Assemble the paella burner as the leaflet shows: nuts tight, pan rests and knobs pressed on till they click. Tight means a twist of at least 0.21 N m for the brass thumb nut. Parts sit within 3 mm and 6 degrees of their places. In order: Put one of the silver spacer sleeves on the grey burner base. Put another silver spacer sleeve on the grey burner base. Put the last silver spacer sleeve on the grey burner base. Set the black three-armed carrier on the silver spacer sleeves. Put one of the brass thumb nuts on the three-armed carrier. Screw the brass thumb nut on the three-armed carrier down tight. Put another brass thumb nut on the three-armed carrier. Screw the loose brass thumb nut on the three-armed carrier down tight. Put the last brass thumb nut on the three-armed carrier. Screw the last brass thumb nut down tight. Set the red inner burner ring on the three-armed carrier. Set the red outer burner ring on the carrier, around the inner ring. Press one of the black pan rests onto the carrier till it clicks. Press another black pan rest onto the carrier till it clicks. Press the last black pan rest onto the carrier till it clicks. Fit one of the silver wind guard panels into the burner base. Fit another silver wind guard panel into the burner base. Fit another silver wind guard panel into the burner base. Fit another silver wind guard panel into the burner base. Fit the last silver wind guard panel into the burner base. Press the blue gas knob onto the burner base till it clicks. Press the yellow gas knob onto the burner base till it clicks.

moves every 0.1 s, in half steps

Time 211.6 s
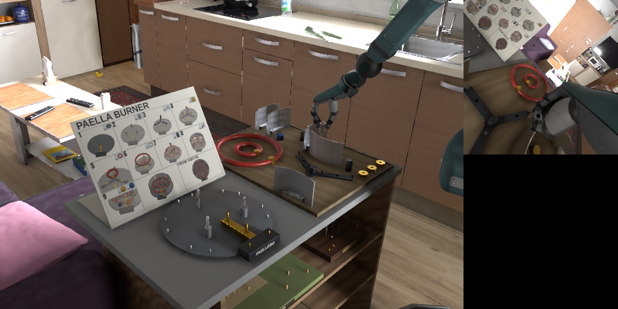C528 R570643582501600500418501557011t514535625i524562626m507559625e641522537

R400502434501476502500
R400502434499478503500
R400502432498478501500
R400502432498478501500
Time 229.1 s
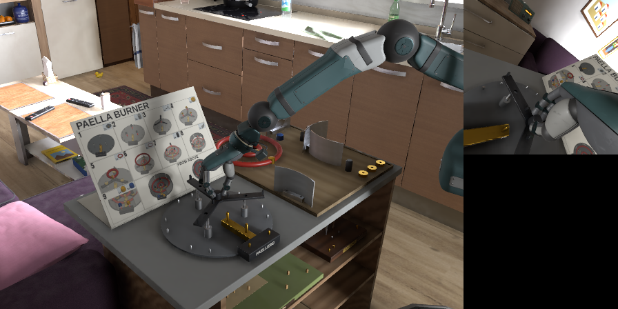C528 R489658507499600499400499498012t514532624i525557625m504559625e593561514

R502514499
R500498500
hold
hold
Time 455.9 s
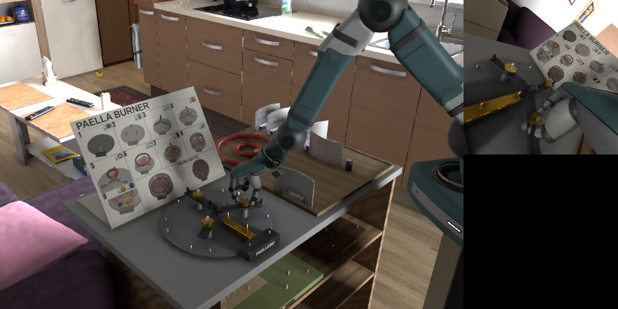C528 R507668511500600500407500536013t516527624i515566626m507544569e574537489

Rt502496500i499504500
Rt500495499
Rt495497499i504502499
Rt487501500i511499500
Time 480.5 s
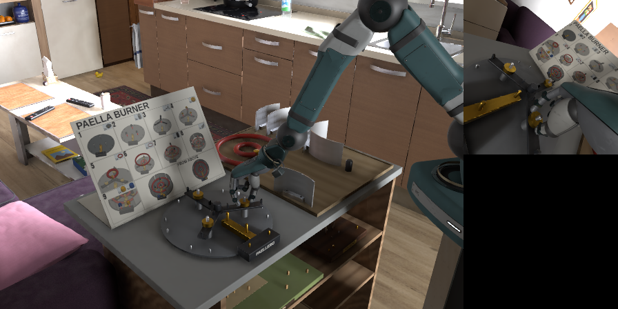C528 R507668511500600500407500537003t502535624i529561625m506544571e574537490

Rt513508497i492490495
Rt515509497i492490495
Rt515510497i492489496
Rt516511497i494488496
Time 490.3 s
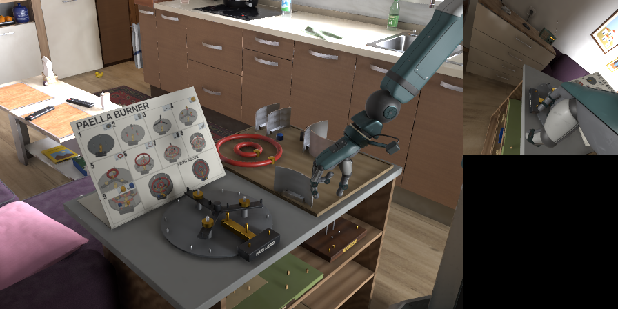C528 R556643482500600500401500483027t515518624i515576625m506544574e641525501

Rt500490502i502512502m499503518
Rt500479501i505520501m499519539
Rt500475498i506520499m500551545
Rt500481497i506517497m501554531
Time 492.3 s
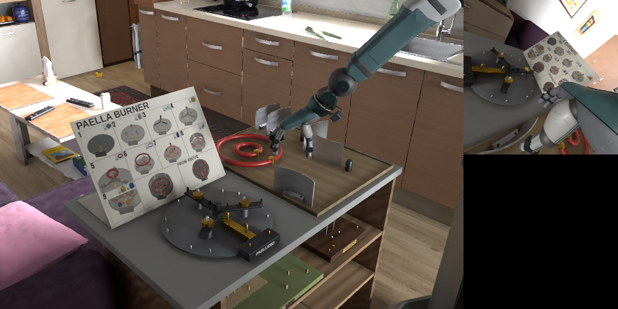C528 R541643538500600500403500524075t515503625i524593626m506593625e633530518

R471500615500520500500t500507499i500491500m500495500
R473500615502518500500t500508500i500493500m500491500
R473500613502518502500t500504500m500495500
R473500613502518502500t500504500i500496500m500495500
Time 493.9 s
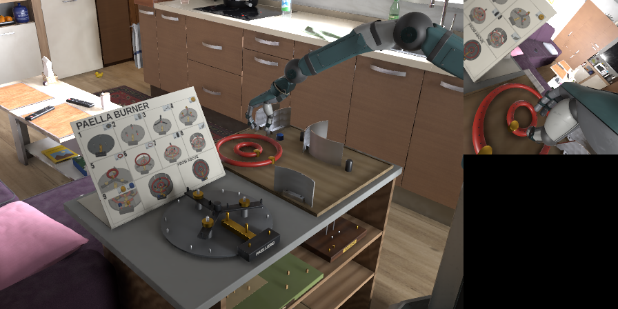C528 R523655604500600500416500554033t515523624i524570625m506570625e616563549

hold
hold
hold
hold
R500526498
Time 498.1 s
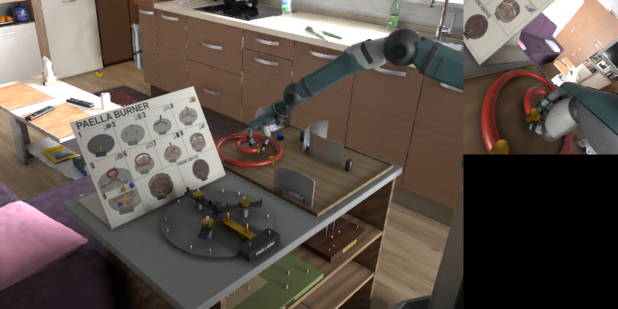C528 R523672604500600500416500554014t515533624i523563625m507561625e613574551

R500416502
R500408500
R500406500
R500412500
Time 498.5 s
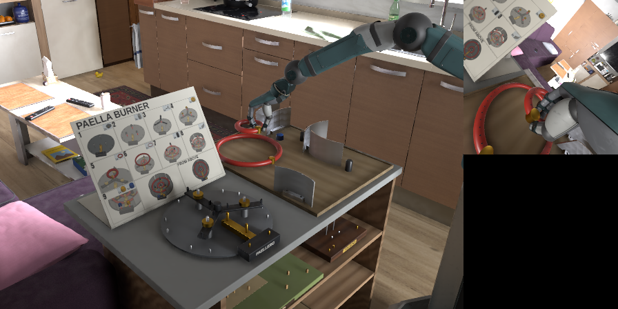C528 R524653604500600500416500554014t515533624i522563625m507561625e616563549

R500426500
R500440500
R500464500
R500486500
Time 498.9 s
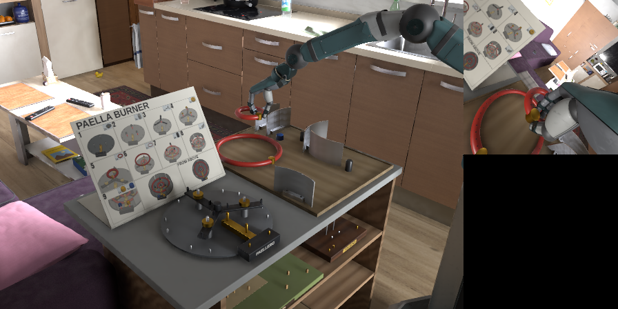C528 R524643604500600500416500554014t515533624i522563625m507561625e619557548

hold
hold
R520498493
R539498486
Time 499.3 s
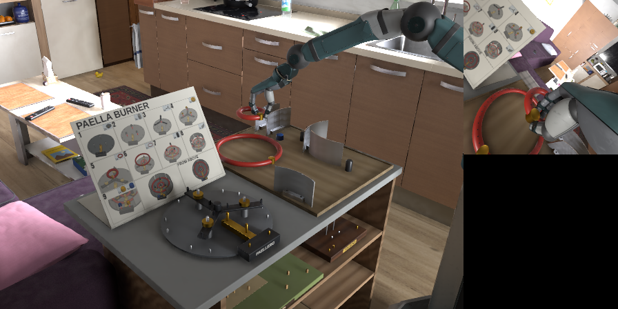C528 R525643604501600500416501554014t515533624i522563625m507561625e619556547

R557496479500502502500
R565496475500504500500
R573498473
R579498472500504500500
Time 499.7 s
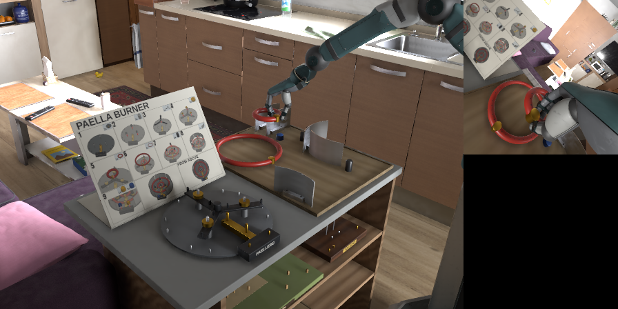C528 R540643598500600500417500556014t515533624i522563625m507560624e627545544

R577496472
R571496475500504498500
R563498477
R553500481
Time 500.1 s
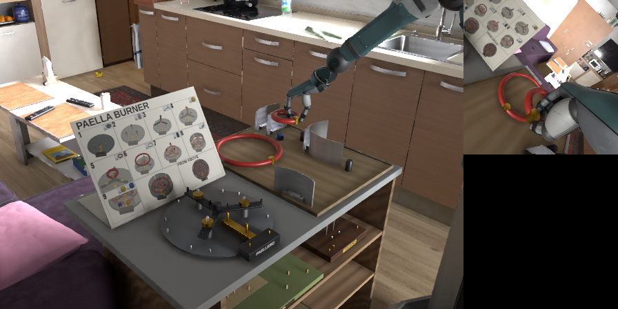C528 R554642593500600500418500558013t515533624i522563625m507560624e635535540

R531498488500502500500
hold
hold
R500500500
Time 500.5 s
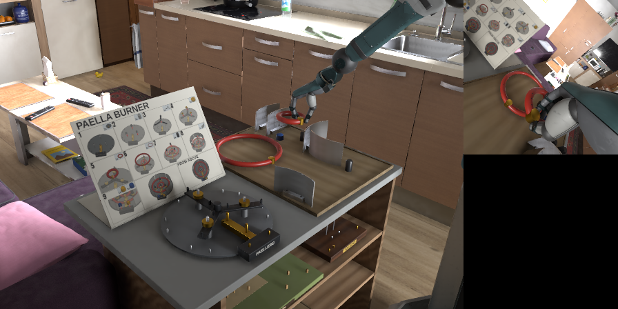C528 R557642592500600500419500559013t515533624i522563625m507560624e638533539

hold
B505500500
B513500500
B524500499
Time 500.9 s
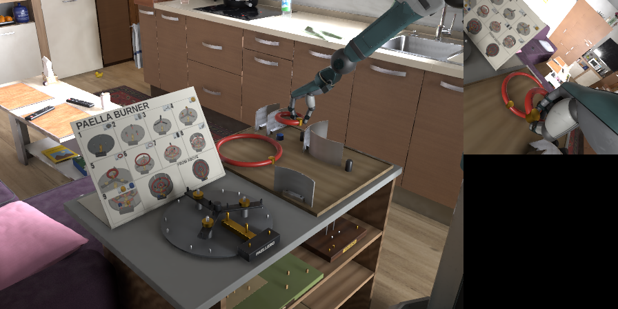C528 R554642590500600500419500559013t515533624i522563625m507560624e636533537

B533500499
B542500499
B549500499
B556500499
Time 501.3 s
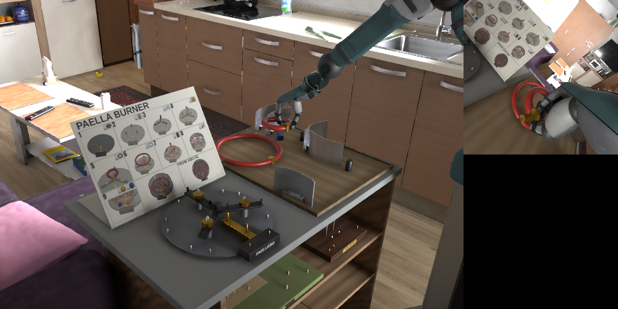C528 R541642577500600500419500559013t515533624i522563625m507560624e624533526

B562500498
B567500498
B570500498
Ri499481493m498485493 B571500498
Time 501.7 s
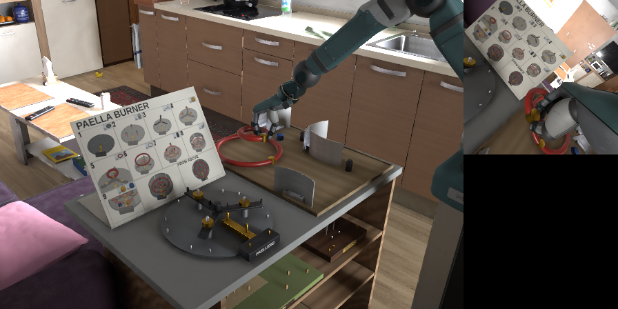C528 R521642558500600500419500559013t515533624i522563625m507560624e605533507

B572500498
B571500498
Ri497483494 B569500499
B565500499
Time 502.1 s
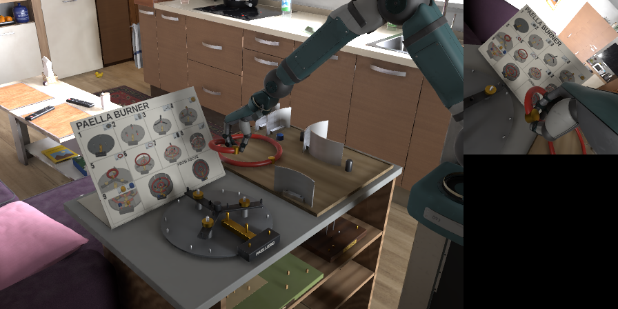C528 R500642539500600500420500559012t515533624i525562626m507559624e583533487

B559500499
B552500499
B545500499
B536500499
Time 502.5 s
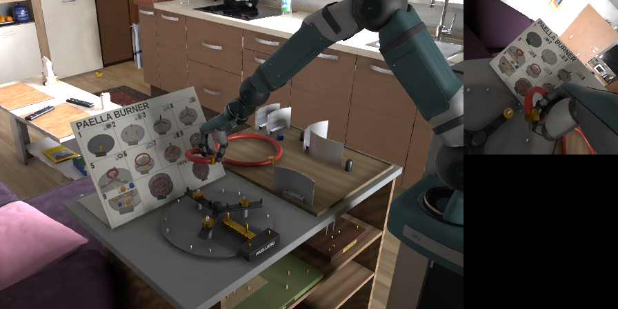C528 R485642525500600500420500560012t515533623i525562626m507559624e567533472

B527500499
B518500500
Rt506531485
hold
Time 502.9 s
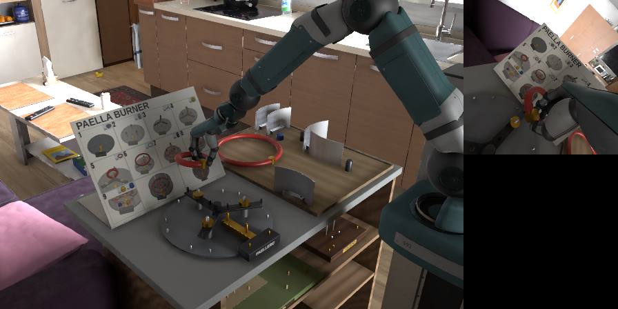C528 R481642521500600500420500560012t515534623i525563626m507559624e561533466

hold
hold
Ri496482493m498486494
hold
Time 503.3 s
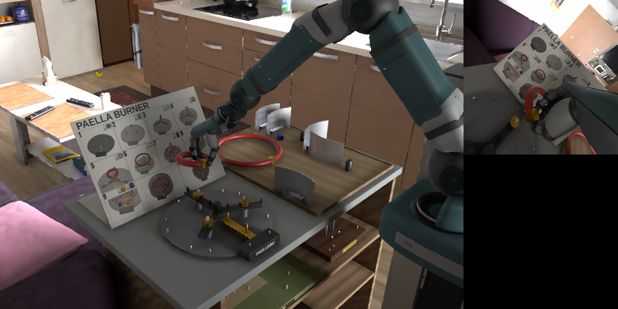C528 R481642521500600500420500560012t515534623i525563626m506559624e561533466

hold
Ri496481493m500487494 E493501
E472501
E440500
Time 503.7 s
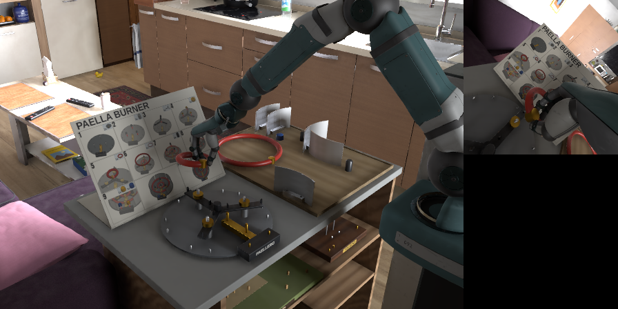C528 R481642521500600500420500560012t516534623i525563626m506559625e561533466

E406500
E381500
E371500
E379500
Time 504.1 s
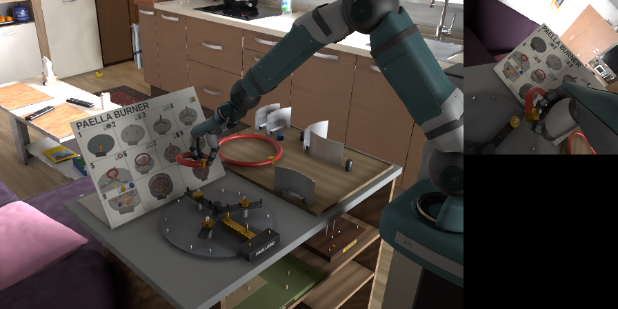C528 R481642521500600500420500560012t516534623i525563626m506559625e561533466

E404500
E440500
Rt505530486i496480492
hold
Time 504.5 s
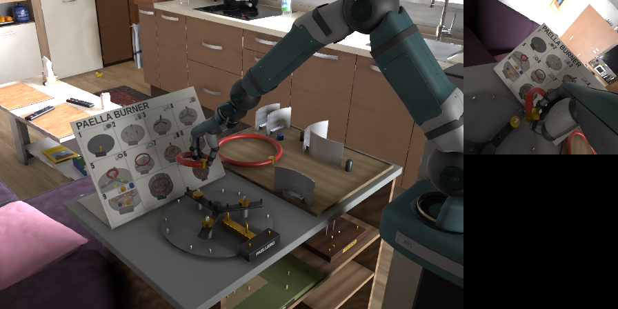C528 R481642521500600500420500560012t516534623i524563626m506559625e561533466

hold
hold
hold
hold
R514498483500498500500
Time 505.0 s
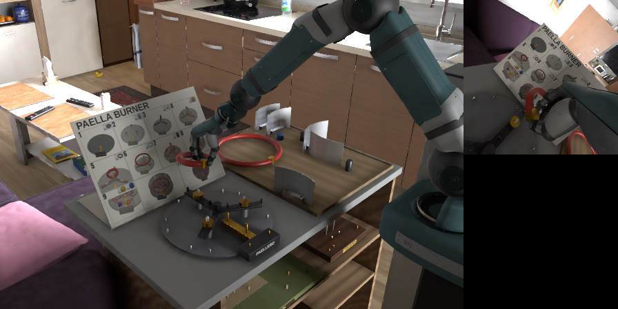C528 R481642521500600500420500560012t516534623i524563626m506559625e561533466

R530498465501496498500
R543498450501494498500
R549502442503492497500
R552512439503490497500
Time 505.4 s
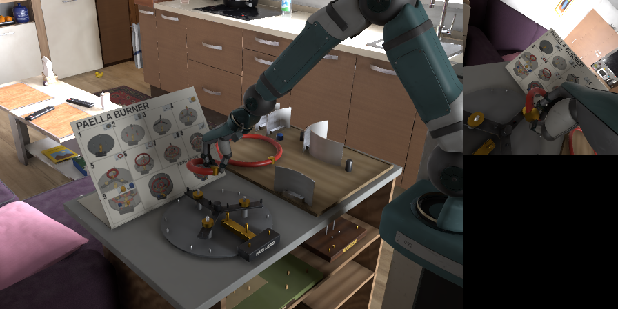C528 R490643510501600501417500555012t516534623i524563626m506559625e566528461

R552524439503488497500t503530486i497479491
R537542453503490497500
R522558471503494497500
R508562488501496498500i496481492
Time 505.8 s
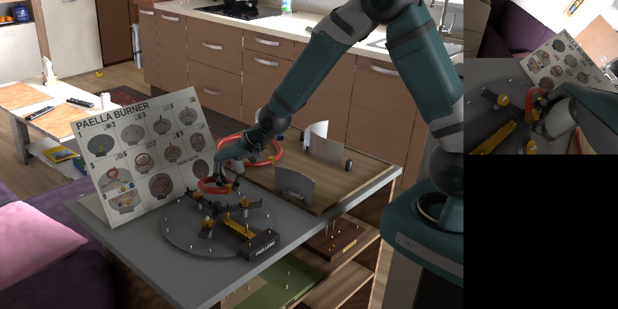C528 R497652502503600504414501550012t515534623i526562626m506559625e566527460

R501554496
R501544498
R500536500
R500520500
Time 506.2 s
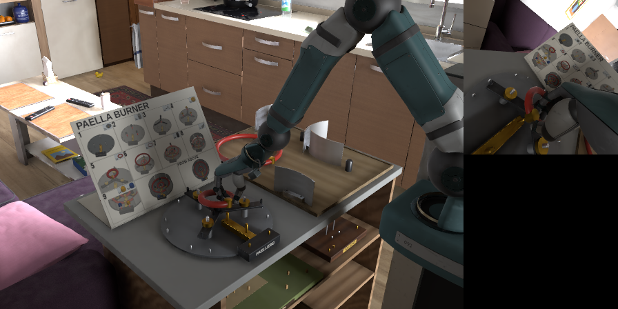C528 R497661502503600504413501550012t515534623i526562626m506559625e560532463

hold
hold
hold
R499504502503498503500
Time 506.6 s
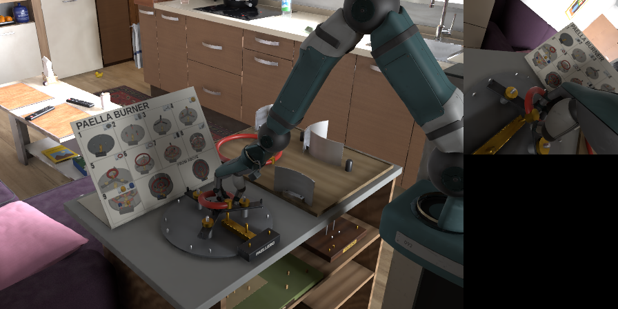C528 R497661502503600504413500550012t515534623i526562626m506559625e560533464

R502510501506498505500
R503512503508496506500
R502510501506496505500
R502506501503498503500
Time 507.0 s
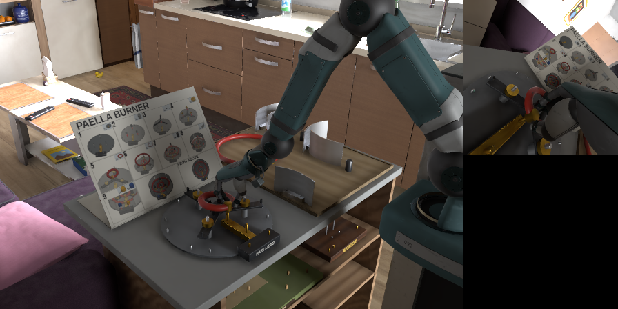C528 R497664502499600508412495548012t515534623i526562626m506559625e559534465

Rt506530486i495480492m499487493
hold
hold
R498500499
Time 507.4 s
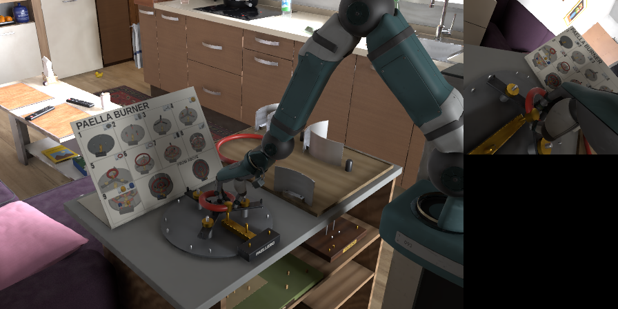C528 R497664502499600509412495548012t516534623i524563626m505558625e558534465

R498502499
R500504500
R500504500
R500506500
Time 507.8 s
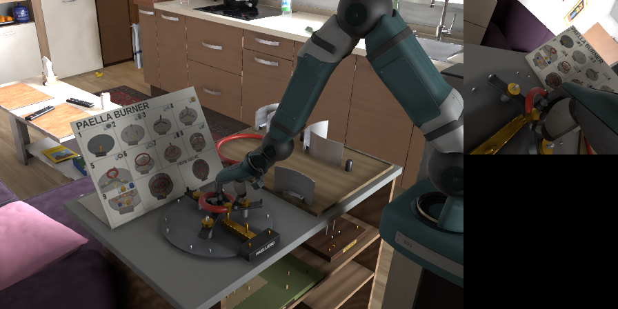C528 R497665502499600509412495548012t516534623i524563626m505558624e558535465

R500508500
R500508500
R500508500
R500510500t504530486i497479491m500488494
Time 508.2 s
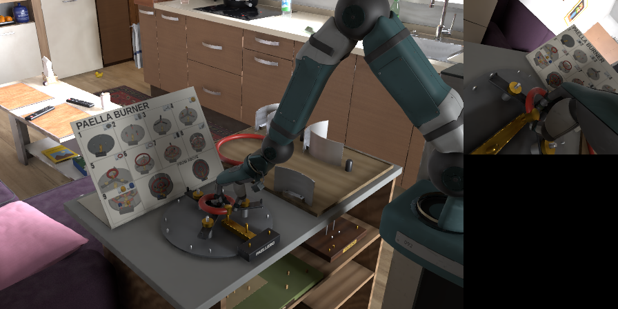C528 R497666502499600509412495548012t516534623i524563626m505558625e557536466

R500512500
R502508501
R500498500
R500498500
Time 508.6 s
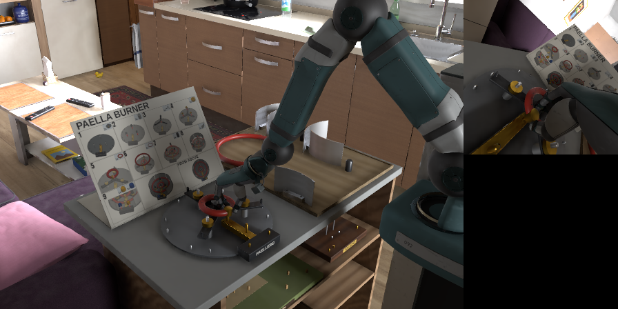C528 R497667502499600509412495548012t516533623i524562626m506558624e556537466

hold
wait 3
Rt502519493i498488496m500493497
Rt500503499i500498499m500499499
Rt500498500i500502500m500502500
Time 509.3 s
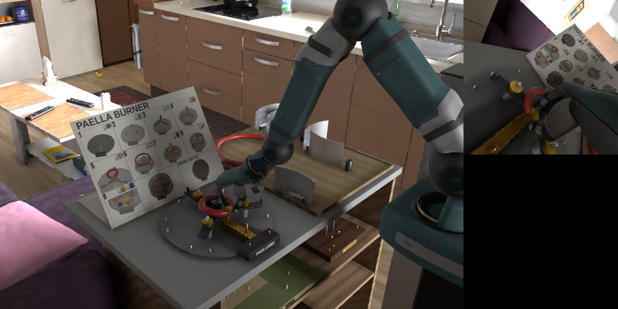C528 R497667502499600509412495548014t516532624i525563626m506559624e556536466

Rt500497500i500503500m500504500
Rt500494500i500506500m500507500
Rt500494501i499505500m500508501
Rt500496501i499502500m500508502
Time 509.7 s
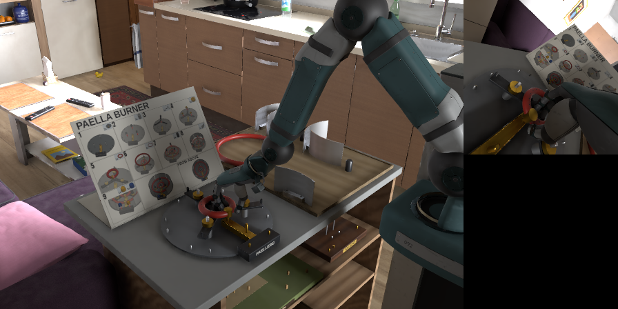C528 R497667502499600509412495548025t516527624i525569626m506564624e556536466

Rm501508502
Ri500499500
Rt500501500m501507501
R497502500
hold
Rm501506502
R497494500m501506502
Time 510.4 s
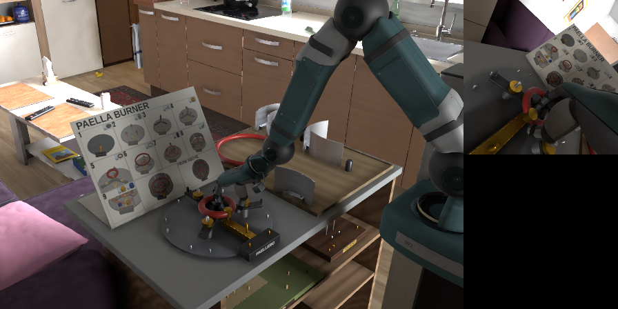C528 R498667502499600509412495548027t516526624i524568626m506568624e556536466

R497472500
R497452500498502499500m501505502
R500436500493506499500m500499500
R500434500490510499500m499496499
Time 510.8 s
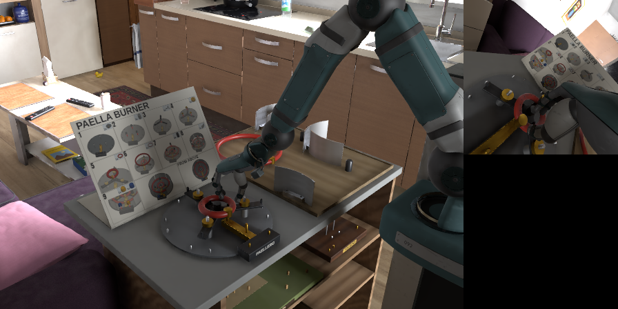C528 R497657502499600506414496551029t516526624i524568626m507572626e562531463

R499438502488512498500m499495499
R499452502488512498500
R499474502
hold
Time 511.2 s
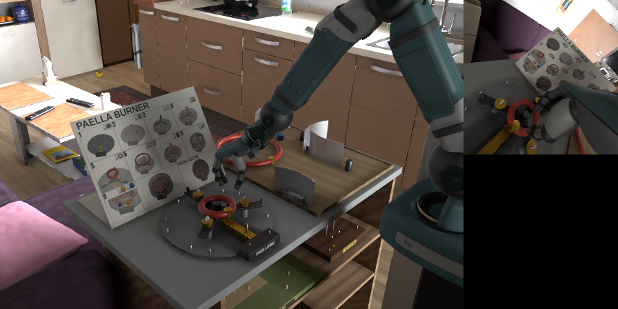C528 R497648502500600500417500556027t516526624i524568626m506568626e568526459

hold
hold
R501480498
R500464500
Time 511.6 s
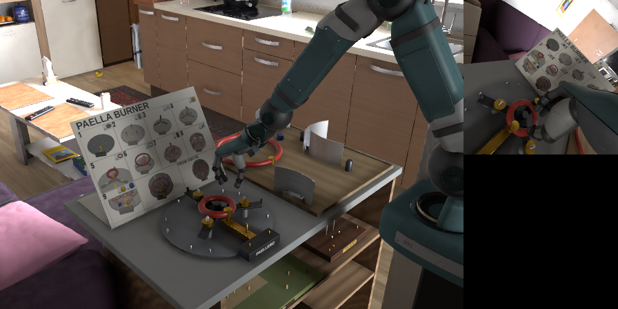C528 R497646502500600500417500556027t516526624i524568626m506568626e569526458

R500470500
hold
hold
R500500500
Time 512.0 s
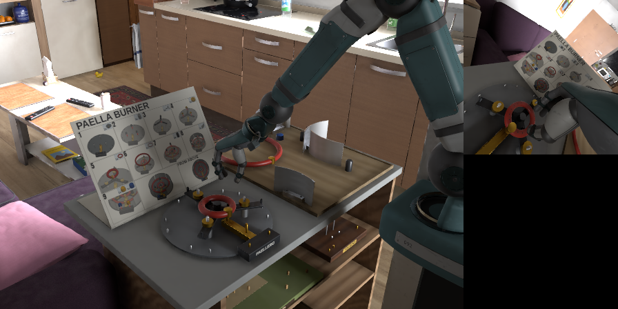C528 R497644502500600500417500556027t516526624i524568626m506568626e571524457

B499500500
B490500501
B476500502
B464500503
